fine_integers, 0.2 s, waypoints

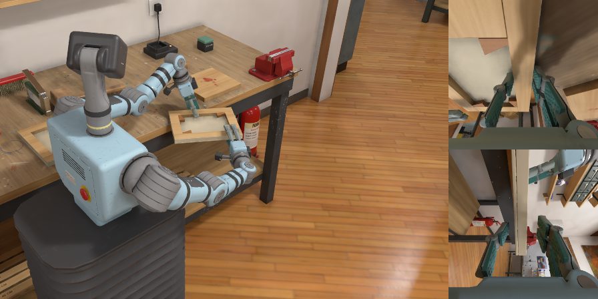R 605 108 11, 50 87 0, 0 0 100, 54. L 599 311 25, 29 -17 -94, 51 86 0, 35. Camera -447 -918 1005, 57 57 -59, 73 -68 5
60462,10771,1104,5194,19267,19279,5370,59910,31095,2511,7505,27106,-1265,3451

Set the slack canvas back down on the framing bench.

60301,10500,1089,5194,19265,19278,5374,59899,31079,2623,7489,27031,-1345,0
